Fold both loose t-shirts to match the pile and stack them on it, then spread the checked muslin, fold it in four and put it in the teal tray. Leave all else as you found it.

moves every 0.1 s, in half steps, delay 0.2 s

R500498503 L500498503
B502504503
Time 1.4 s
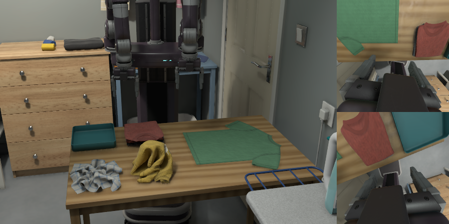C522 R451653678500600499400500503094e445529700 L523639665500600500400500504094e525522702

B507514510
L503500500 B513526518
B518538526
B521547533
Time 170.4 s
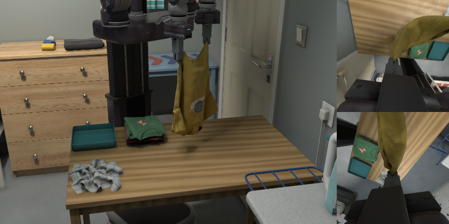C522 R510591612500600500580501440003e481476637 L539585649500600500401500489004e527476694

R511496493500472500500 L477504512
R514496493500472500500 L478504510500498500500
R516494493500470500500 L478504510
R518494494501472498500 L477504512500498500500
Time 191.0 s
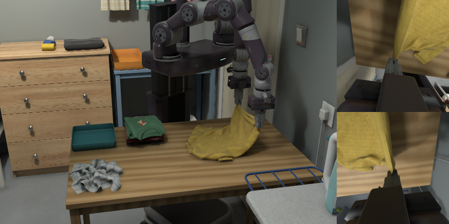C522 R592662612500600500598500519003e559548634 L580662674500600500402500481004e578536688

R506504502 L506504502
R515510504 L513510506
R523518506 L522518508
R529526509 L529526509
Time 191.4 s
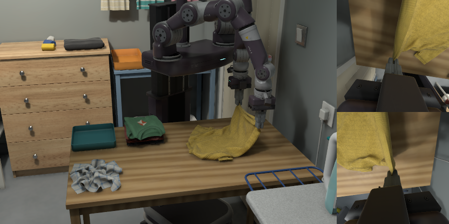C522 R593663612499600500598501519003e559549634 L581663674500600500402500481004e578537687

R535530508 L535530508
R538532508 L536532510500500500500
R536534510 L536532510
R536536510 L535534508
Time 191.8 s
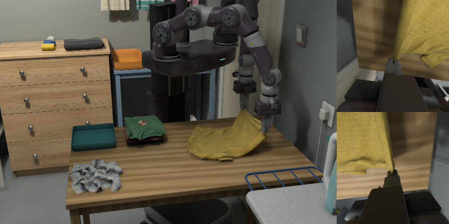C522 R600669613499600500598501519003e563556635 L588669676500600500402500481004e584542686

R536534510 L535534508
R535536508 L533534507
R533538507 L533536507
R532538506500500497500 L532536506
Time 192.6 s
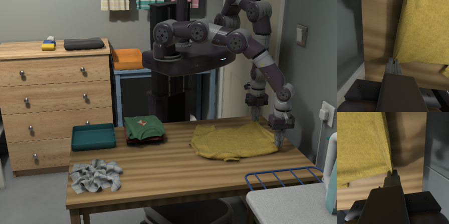C522 R616686616499600500598500519003e570580638 L604686679500600500402500481004e598559687

R506506502 L504506501
R499502502
hold
hold
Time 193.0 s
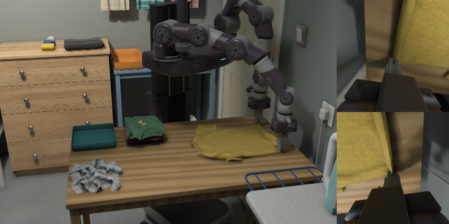C522 R619689617500600500598500519003e570587639 L606689680500600500402500481004e601563688

hold
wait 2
R497498500500500500508 L499500502500500500496
R499500502500500500510 L499502502500500500506
R500502500500500500505 L502502501
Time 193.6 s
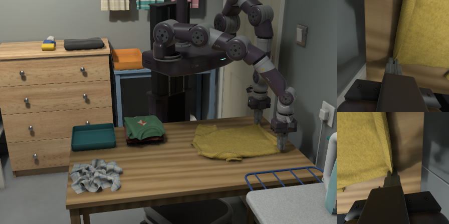C522 R619689617500600500598500519003e570587639 L606689680500600500402500481004e601563688

R502502501 L502502501500500500513
R502502501500500500506 L503504503
R503502503500500500511 L506504502500500500507
R503502503 L509502502
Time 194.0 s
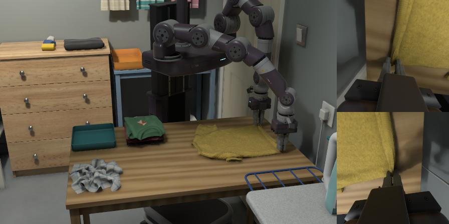C522 R619690617500600500598500519007e570589640 L607690680500600500402500481016e602564688

R506500502 L512500505
R510498503 L518498507
R515498504498500499503 L522498508
R516498506 L524498509
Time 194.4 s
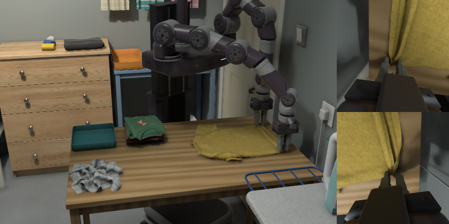C522 R621691617499600500598500519018e570592640 L610691681500600500402500481023e604564688

R512498507 L522496508500498500503
R506490505 L513492506
R500482503 L504484501
R496470505 L500468500
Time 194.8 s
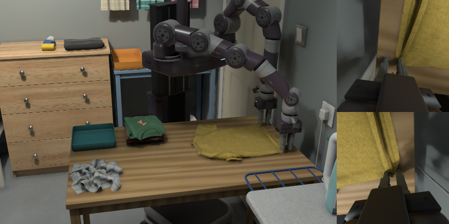C522 R624691618500600500598500519021e570596642 L615691682499600500402499480026e609564689

R495456506500502500503 L497456500500502500500
R491452508500512500500 L497456500500510500500
R488458508500522500500 L497460497500518500503
R486462507500526500500 L493464496500522500500
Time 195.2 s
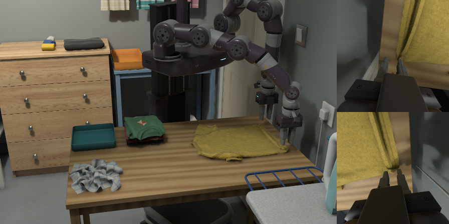C522 R624683619500600500599500517024e572588642 L616683682499600500402499482026e610558689

R481464507502528501504 L491466492500524500500
R475466508502530501500 L486468488500524500500
R475466508500528500500 L485468487500524500503
R472468508500526500500 L486470486500524500500
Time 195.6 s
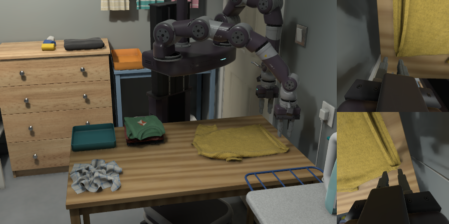C522 R621676621500600500600500496028e572575642 L615675681500600500400500499029e609550688

R472472508500524500504 L485474487500522500500
R475478505500522500500 L485480487500518500500
R476482506500518503500 L486484488500514500500
R482486506500514503500 L489488491500510500500
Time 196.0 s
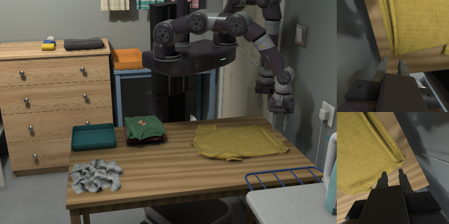C522 R616669622501600500597499477032e570564642 L612669677500600500401500517032e607543685

R488490505500508500500 L492490494500508500500
R493494502500504500500
R497496500
hold
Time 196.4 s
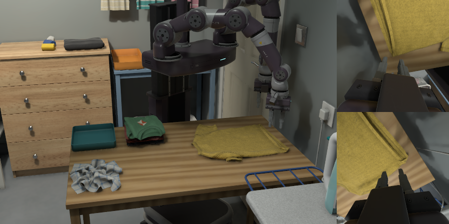C522 R612667623500600500595500468032e569559643 L610667675500600500403500524032e605540683

hold
B500500497
B499501486
B498502472
B497503458
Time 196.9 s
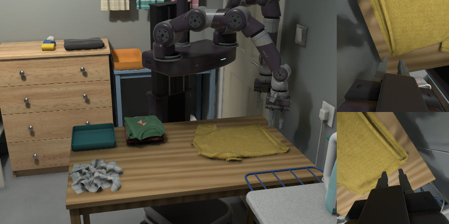C522 R612667623500600500594500467032e568559642 L610667675500600500403500525032e605540682

B497504447
B496505438
B496506432
B496506430
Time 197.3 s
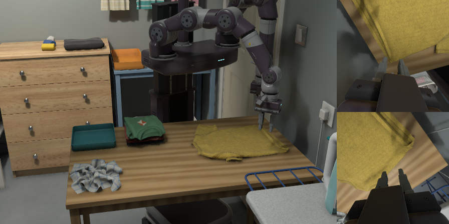C522 R598667613500600500589500454032e559559639 L603667665500600500408500538032e601540675

B496505431
B496505434
B496505441
B497504451
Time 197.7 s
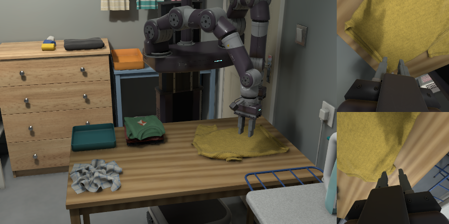C522 R575667603500600500577500436032e543559637 L592667653500600500418500557032e591540663

B498502464
B499501478
hold
hold
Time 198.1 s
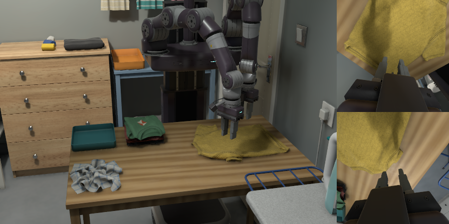C522 R560667599500600500567500426032e531559637 L583667646500600500426500568032e582540655

hold
hold
hold
R499500502 L500500503
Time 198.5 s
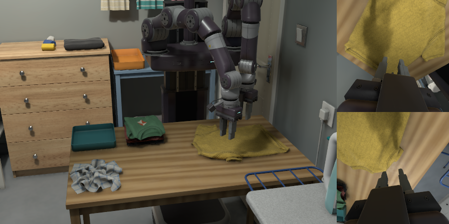C522 R559667599500600500567500426032e530559637 L582667646500600500427500568032e581540655

R503504497500506500500 L508504499500506500500
R509512492500512500500 L518510497500514500500
R516522487500520500500 L531518494500524500500
R518528484500526500500 L542522491498530499500
R517530483498528499500 L545528490498532499500
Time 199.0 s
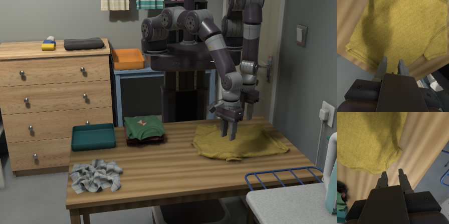C522 R560668598500600500563500423032e530561637 L584668645500600500430499572032e584542654

R513532485498528499500 L545530490500532500500
R509532486500528500500 L542530491500534500500
R505532488498528499500 L540532489498534499500
R502532488498528499500 L540534489498532499500
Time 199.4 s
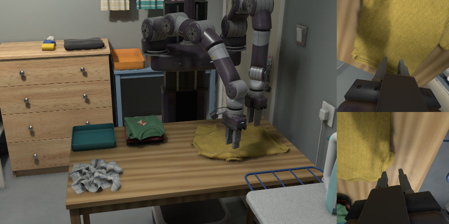C522 R564675594500600500546500411032e532572635 L594675643499600500450499586032e593548651

R496532492500526500500 L536534494498530499500
R497524495497522500500 L526528493498526499500
R495516496497516500500 L517518496500518497500
R496508499 L508508499500508497500
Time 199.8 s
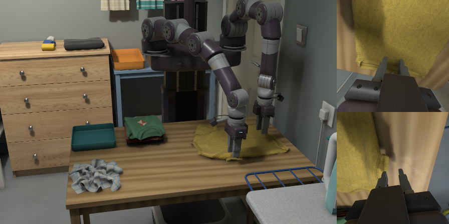C522 R565683591500600501526501403032e532583635 L604683641499600500473500596032e601556649

L502502501
hold
L497498503500500500500
hold
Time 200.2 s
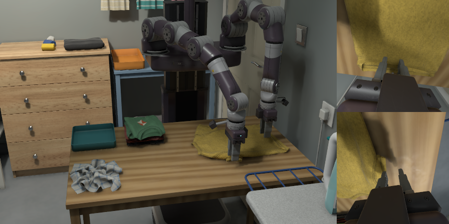C522 R565686591499600500519500402032e532586635 L606686640500600500481500598032e603559649

hold
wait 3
R496496502 L496496502
hold
hold
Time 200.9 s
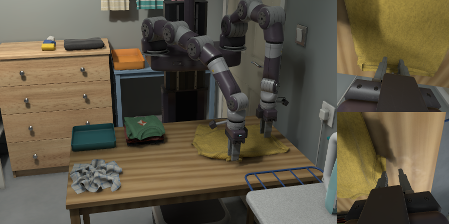C522 R565686591500600500519500402032e532586635 L606686640500600500481500598032e603559649

hold
R497504503 L498504506500500500508
R498508506 L498510509500500500520
R498510506501502498500 L497514510
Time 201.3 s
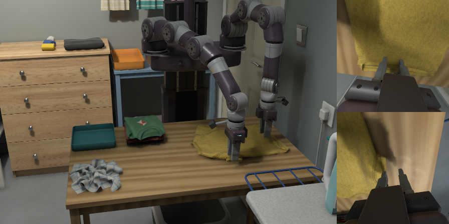C522 R564685591500600500519500402032e531585635 L606686640500600500481500598032e602559649

R498512506 L495516512498500499511
R499514507 L497516513
R498514509 L496514515500500500507
R498512506 L495512512
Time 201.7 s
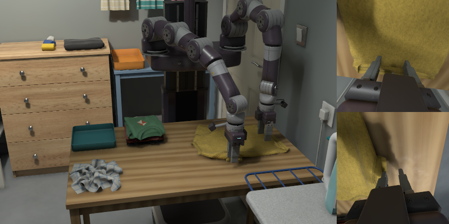C522 R564689591500600501518501402032e531588635 L606689642500600500481500598063e602562651

R499510504 L496510507
hold
L497500503
hold
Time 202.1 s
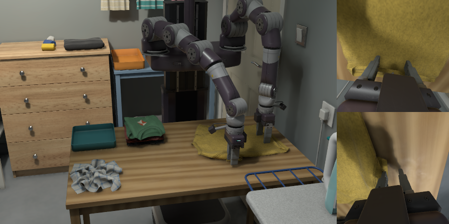C522 R565692592500600501518501402032e531590635 L605692644500600500481500598070e602566652

hold
L499498502
hold
R497500503
R497502503
hold
R499500502
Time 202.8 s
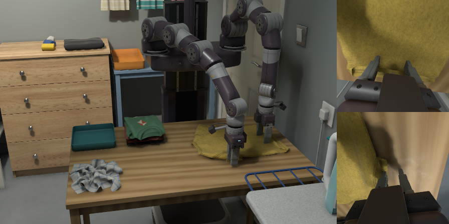C522 R565692592500600501518501402032e531591635 L605692644500600500481500598070e602566652

R497502500
hold
R497500503
R497502503
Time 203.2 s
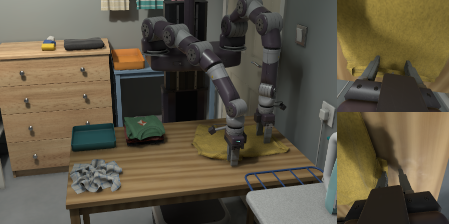C522 R564692592500600501518501402032e531592635 L605692644500600500481500598070e602566652

hold
hold
R497500500
R494500498
R492500494
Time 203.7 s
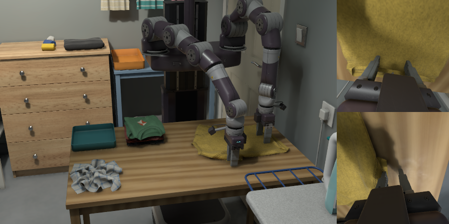C522 R564693593500600501518501402032e531592635 L605692644500600500481500598070e602566652

R488500490498500499500
R484500484
R481500482
R481500482
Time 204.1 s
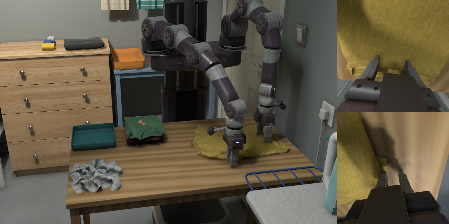C522 R563693591500600501518501402033e530593635 L605692644500600500481500598070e602566652

R483502483
R483500483
R481500482497500500500
R483502483
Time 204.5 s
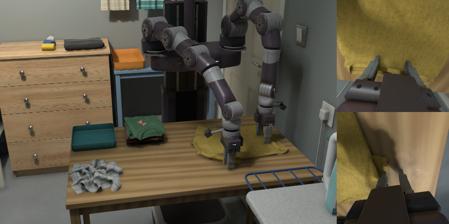C522 R560693587501600501518501402033e528595633 L605692644500600500481500598070e602566652

R486500486
R488500490
hold
hold
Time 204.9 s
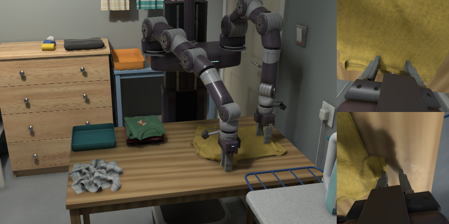C522 R557693583501600500518500402033e525598632 L605692644500600500481500598070e602566652

hold
L507498504
L516498506
L523498506
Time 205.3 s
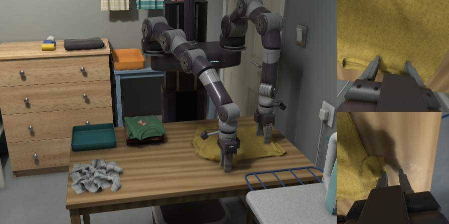C522 R557693582501600500518500402033e525599632 L606692644500600500481500598070e602566652

L529498509
L535498508
L535498508
L532498509
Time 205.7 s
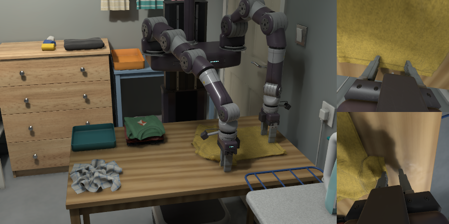C522 R557693582501600500518500402033e525599632 L612692645500600500481500598070e607566653

L532498506
L526498506500500500500
L519498505
hold
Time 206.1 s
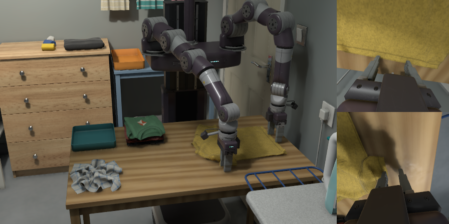C522 R557693582501600500518500402033e525599632 L620692646500600500481500598070e614566654

L502498501498500499500
hold
hold
R497494503 L497488497500500500497
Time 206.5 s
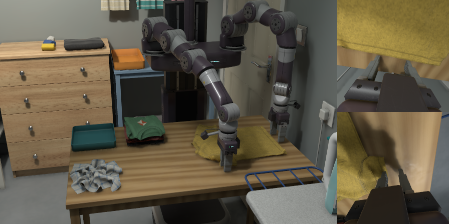C522 R557693582500600500518500402033e525599632 L622692647500600500481500598070e617566655

R497488503 L498480493
R496488502 L498486496
hold
hold
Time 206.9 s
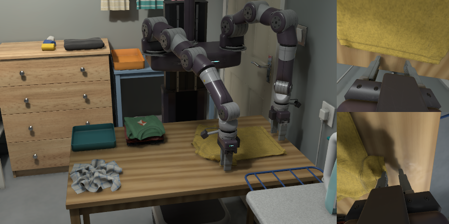C522 R557692582500600500518499402032e525596632 L622690645500600500481500598067e617564654

hold
L499498502
hold
hold
hold
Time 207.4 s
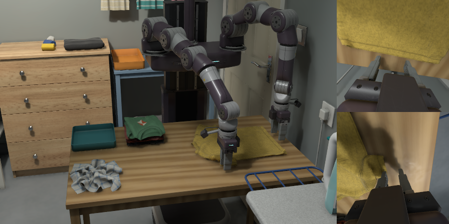C522 R556691582500600499518499402032e525595632 L622690645500600500481500598067e617563653

hold
Le502500491
Le505500488
R499492502 L498490496501500498493
R497480503 L501478483
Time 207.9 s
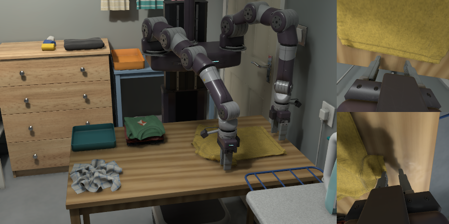C522 R556691582500600499518499402032e525595632 L622690645500600500481500598067e617563653

R496474505502498501500 L502474470500500500492
R498476506 L499480460500500500500
R499482510 L497486448500500500492
R498486514 L493490437
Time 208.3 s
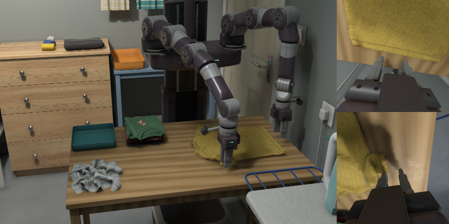C522 R557687582500600500519500402032e525592631 L623685640501600499481501598052e617559650

R499486517e512452492 L489490426503500505492e466518497
R498488522e515446489 L486492417e466526500
R499490520e511468496 L481490398505500509496e460532495
R501490514 L460482398e458524494
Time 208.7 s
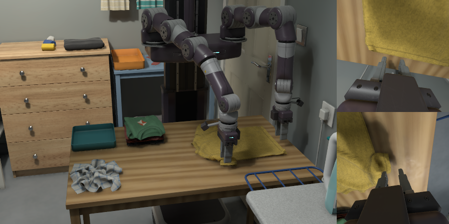C522 R556684586500600500519500402032e526586632 L622685631505600498481503598036e612558646

R498492512500500500500 L472484440e475516495
L493492481e493506499
hold
hold
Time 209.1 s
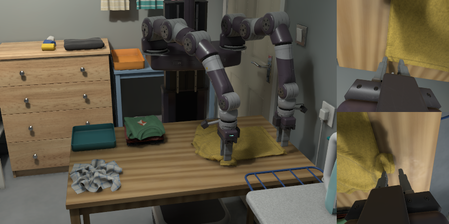C522 R557684588500600499519499402032e528580632 L618683614500600500481500598032e606564644

hold
hold
hold
L500498500
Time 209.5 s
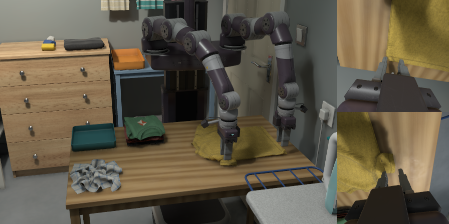C522 R557684588500600500519500402032e528580632 L618683614500600500481500598032e606564644

hold
hold
hold
R505506504 L500508500
R513518506 L500518497
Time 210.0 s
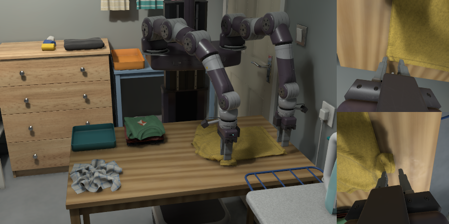C522 R557684588500600500519500402032e528580632 L618683614500600500481500598032e606564644

R519524508 L502526494
R521526510500500500497 L504528493
R519526511 L504526495
R515522510 L501522498
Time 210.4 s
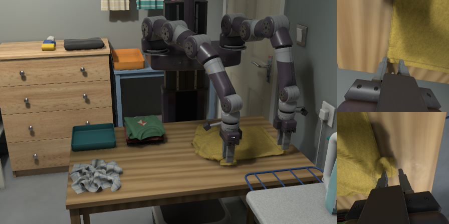C522 R560687589500600500519500402032e529585633 L619687613500600500481500598032e606568644

R507510504 L500510500
hold
hold
L497498500
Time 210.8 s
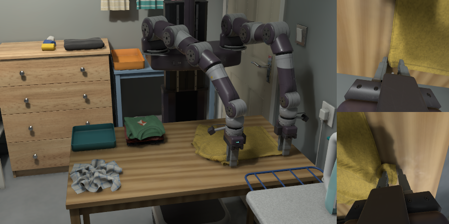C522 R564692590499600500519500402029e531592635 L619692612500600500481500598032e607573643

R497498503
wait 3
R497502503 L499500502
R497504503 L499504502
R499504502 L497504503
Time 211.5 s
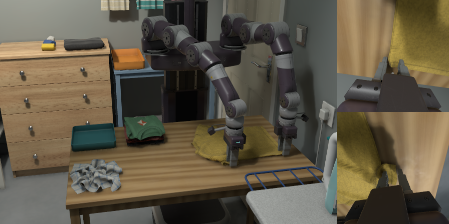C522 R564692591500600500519500402029e531592635 L619692612500600500481500598032e607573643

R497504500 L497504503
L499504502
R497504503 L499504502
hold
